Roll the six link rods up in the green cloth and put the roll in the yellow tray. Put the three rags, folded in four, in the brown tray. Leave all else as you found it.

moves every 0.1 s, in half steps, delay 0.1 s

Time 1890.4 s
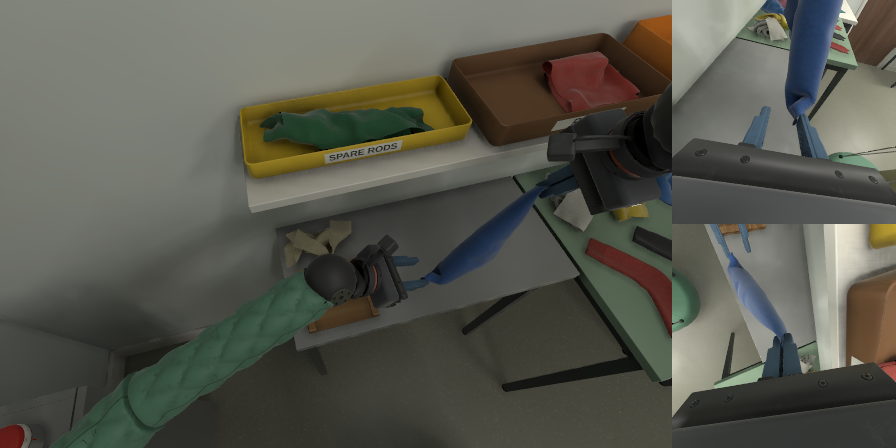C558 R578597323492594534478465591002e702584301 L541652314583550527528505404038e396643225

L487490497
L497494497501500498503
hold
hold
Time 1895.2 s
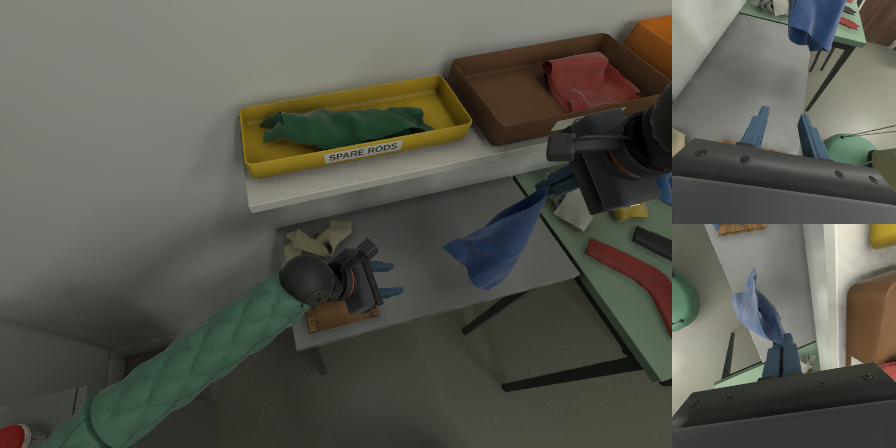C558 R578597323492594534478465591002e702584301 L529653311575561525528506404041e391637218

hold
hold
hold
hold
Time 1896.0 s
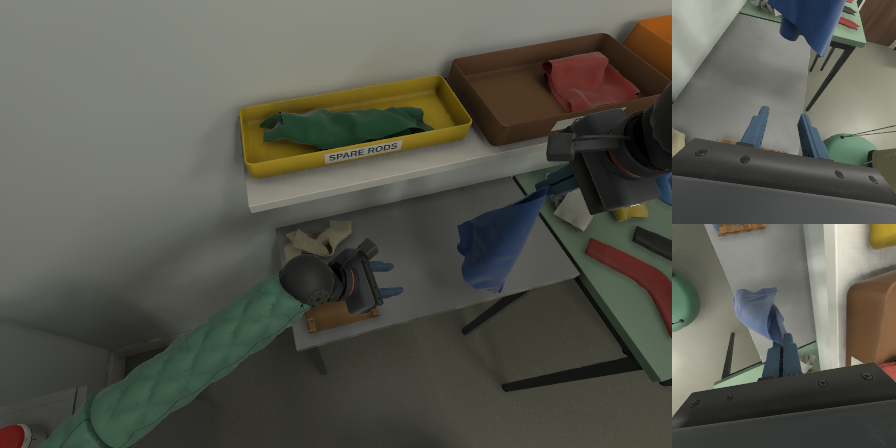C558 R578597323492594534478465591002e702584301 L529653311575561525528506404041e391637218

hold
hold
hold
hold
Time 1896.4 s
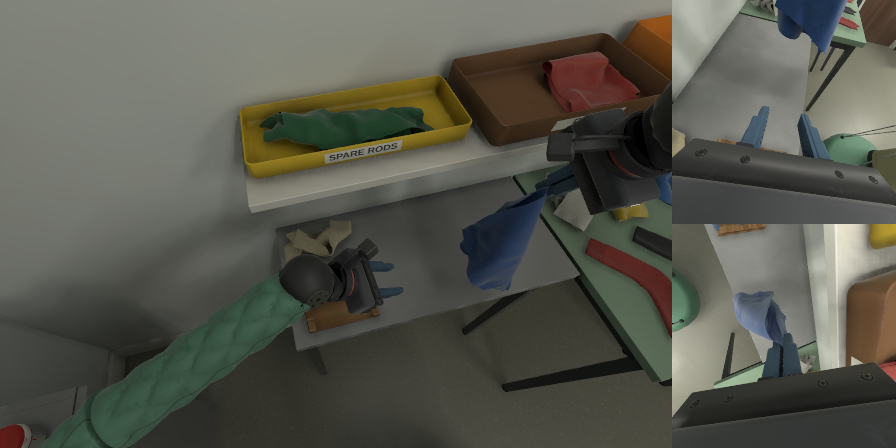C558 R578597323492594534478465591002e702584301 L529653311575561525528506404041e391637218

hold
hold
hold
hold
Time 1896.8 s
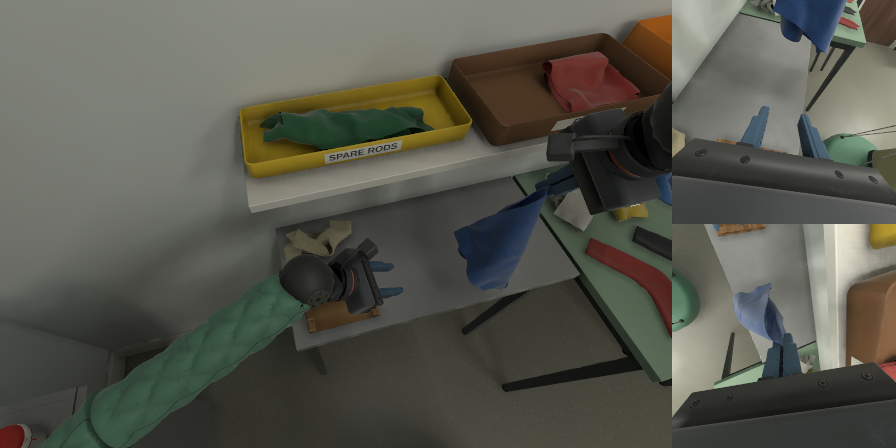C558 R578597323492594534478465591002e702584301 L529653311575561525528506404041e391637218

hold
hold
hold
hold
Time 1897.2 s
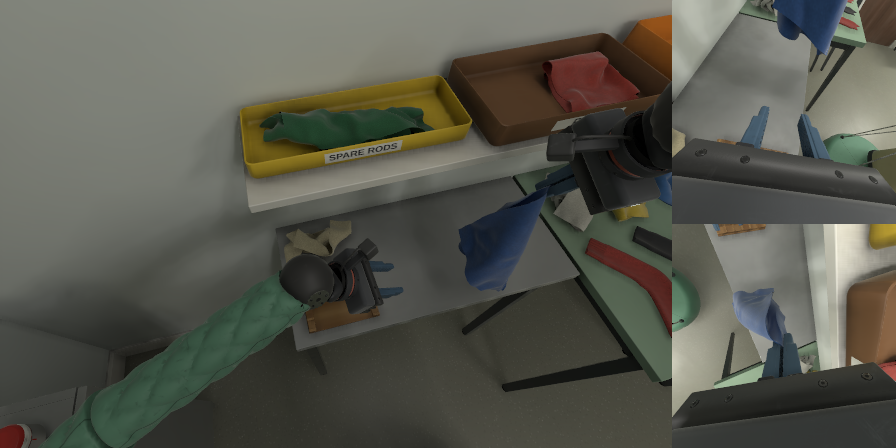C558 R578597323492594534478465591002e702584301 L529653311575561525528506404041e391637218

hold
hold
hold
hold
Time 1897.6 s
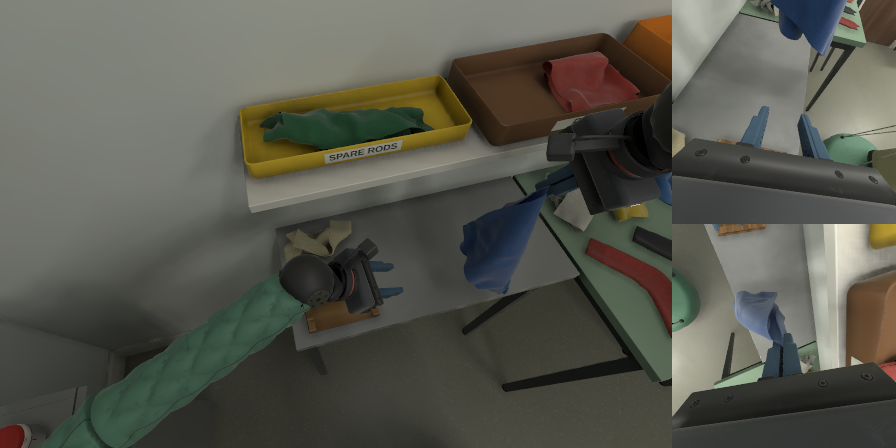C558 R578597323492594534478465591002e702584301 L529653311575561525528506404041e391637218

hold
hold
hold
hold
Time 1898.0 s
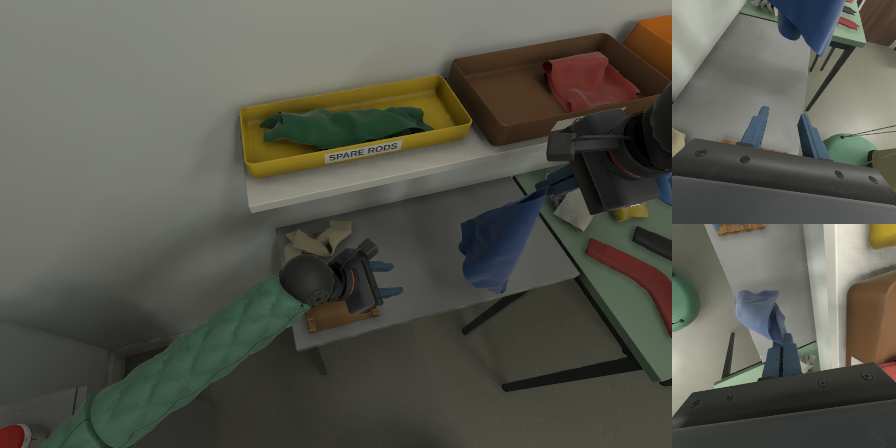C558 R578597323492594534478465591002e702584301 L529653311575561525528506404041e391637218

hold
hold
R501496498500494500500 L504496498
R501496498501486498500 L507492498500500497497e503500508
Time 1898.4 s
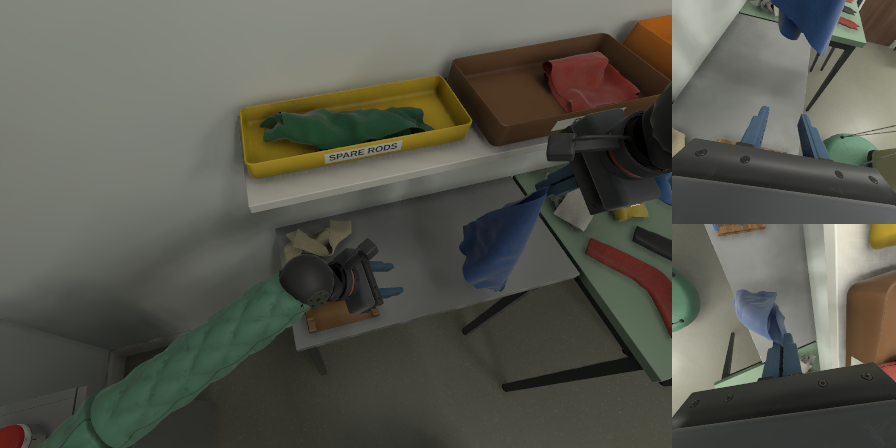C558 R578597323492594534478465591002e702584301 L529653311575561525528506404041e391637218

R502498501503478497500 L510490501501500496500
R502498501503474497500 L510490501501500496500
R502498501503472497500 L510488501501502496500
R500498500504470495500e506510500 L511488499501502496500
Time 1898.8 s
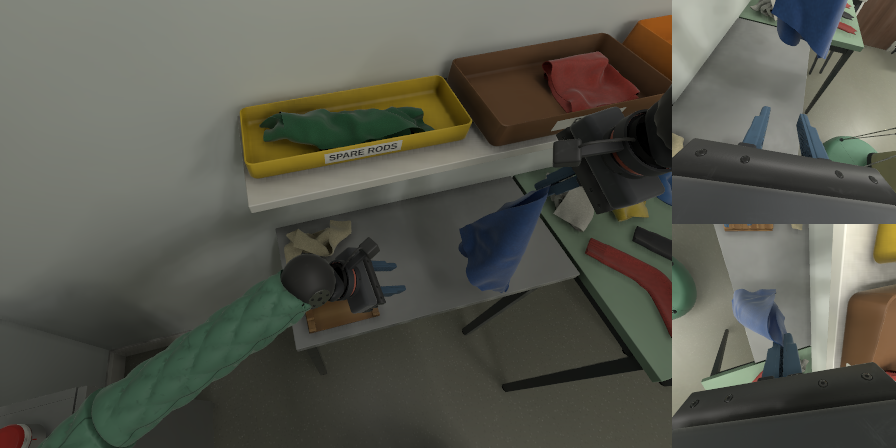C558 R578597324490594534465465587002e703585300 L530652311576559526528505404038e391637218

R500498500504468495500 L513488500501500496500
R502496501504466495500 L514486499500500494500
R502498501503464497500 L513486500501500493500
R500498503504464495500 L513486500501502493500
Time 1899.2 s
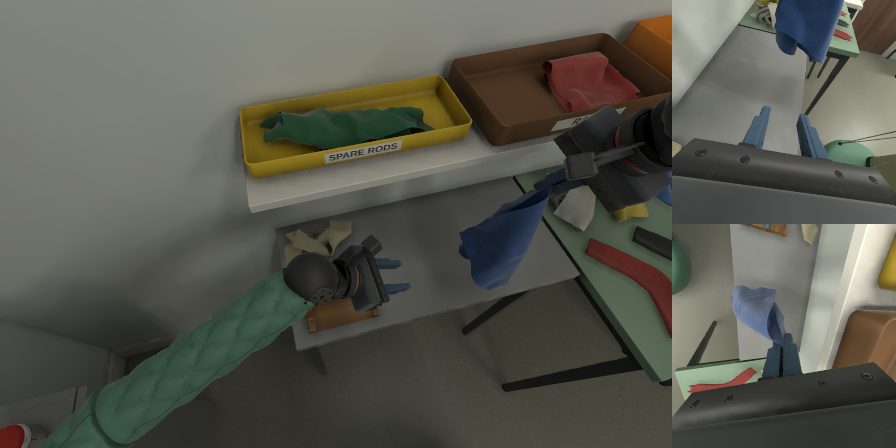C558 R578597324485593533445464576002e705587300 L532650311579556525527505404038e392637220

R499496502502462494500 L513486500502502494500
R500496500502462494500 L513486500501500496500
R500498500504462495500 L513486500500500494500
R500498500504462495500e503512500 L516486500501500493497
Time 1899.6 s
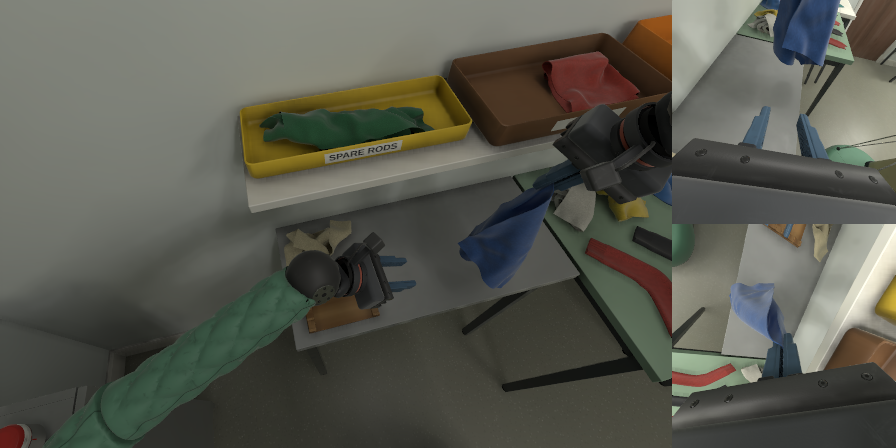C558 R578597325479593529424466555002e706591299 L535647312581553525527504404038e393639221

R500496500504464495500 L514486499501502493500
R502496501504464495500 L514486499501502493500
R502496501504464495500 L513486500
R500498500501468496500 L511486502501500496500
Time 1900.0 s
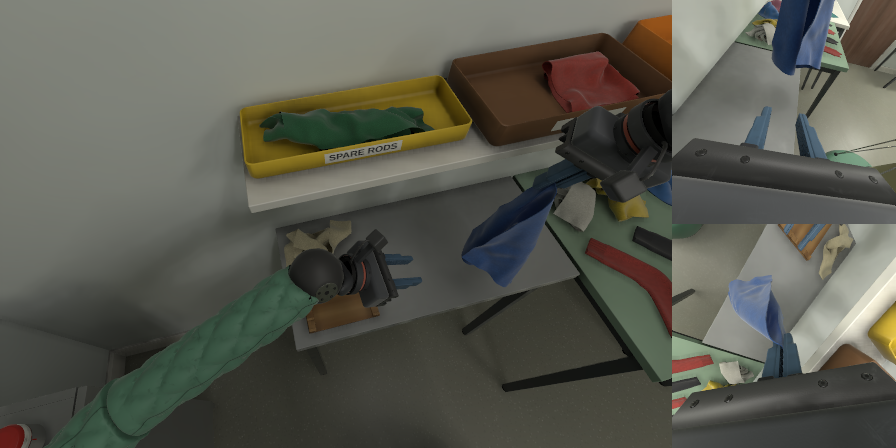C558 R578597326475593526411467532002e707592299 L538645312584548524526503404035e394641223

R500498500501470496500 L510486501501500496500
R500498500504472495500 L508488499502500494500
R501498498503474497500 L508490499501500496500
R501498498503478497500 L507492498501500496500
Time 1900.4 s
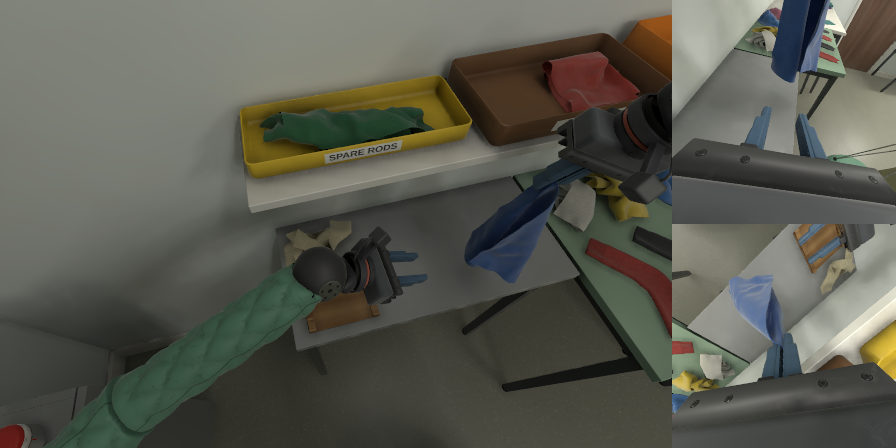C558 R578597326473594522406470514002e707594299 L540643313585546525526503404035e395641224

R501498498501482498500 L507492498
R500498497501486498500 L507494498500502497500
R501496498501492498500e499500502
hold
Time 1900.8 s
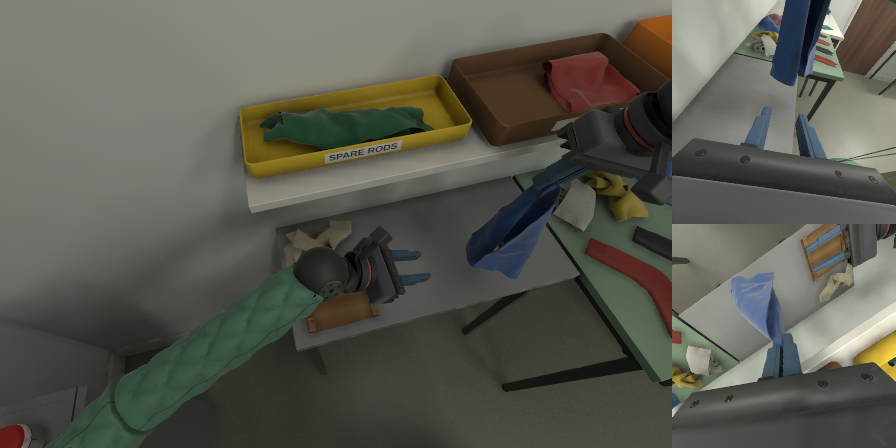C558 R578597326472594519404471500002e707595299 L541642313587543524525502403035e395642224

R500496497
hold
hold
hold
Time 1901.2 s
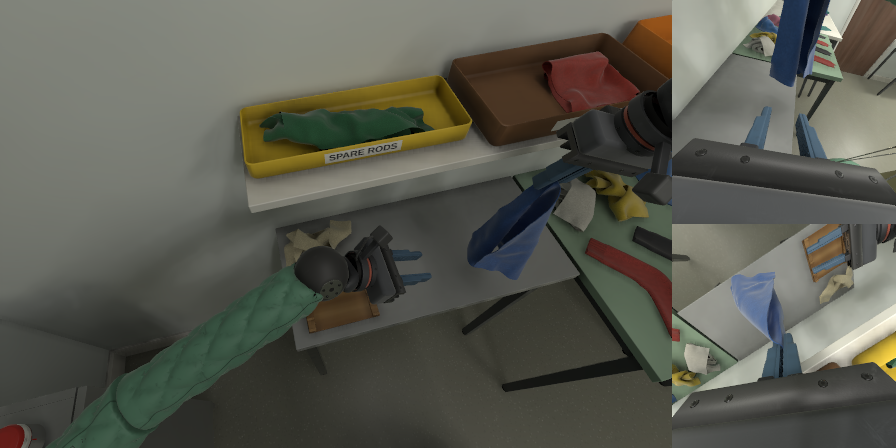C558 R578597326472594520404472500002e707594299 L541642313587543524525502403035e395642224

hold
hold
hold
hold
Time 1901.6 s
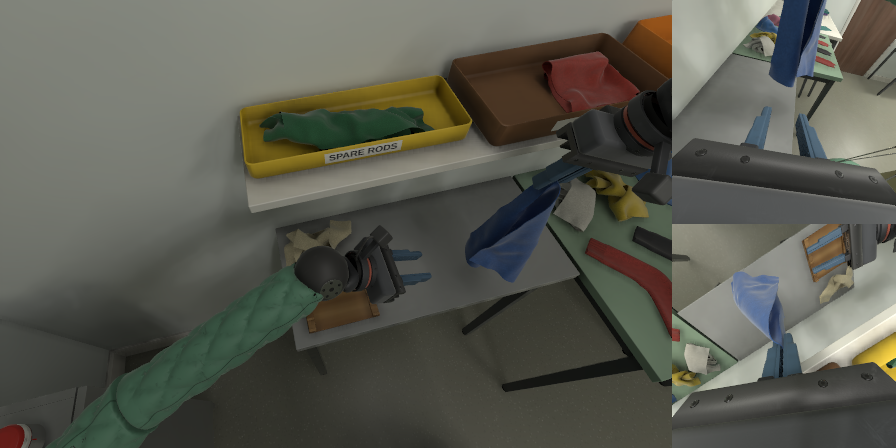C558 R578597326472594520404472500002e707594299 L541642313587543524525502403035e395642224

hold
hold
hold
hold
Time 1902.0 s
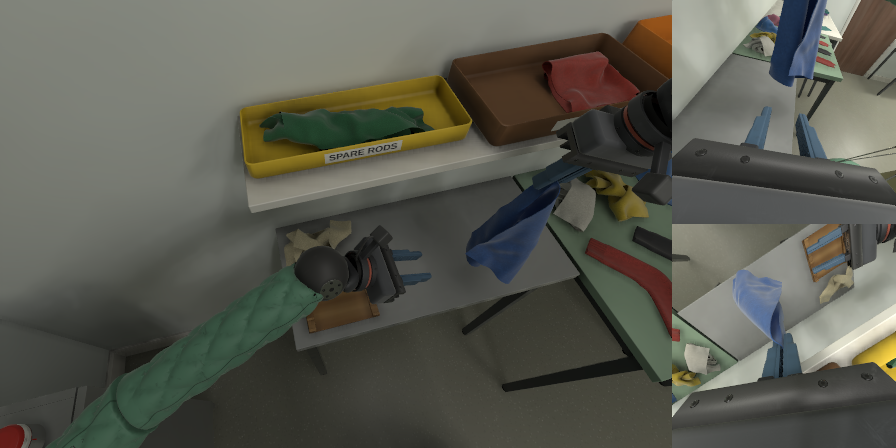C558 R578597326472594520404472500002e707594299 L541642313587543524525502403035e395642224

hold
hold
hold
hold
